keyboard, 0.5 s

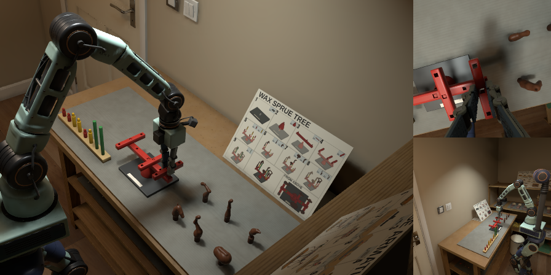R -48 1027 1090, 0 100 -1, 66 0 -75, 17. Base. Camera 1164, 5 63 77, 100 -8 0

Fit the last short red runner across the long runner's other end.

> a1 f19 x17
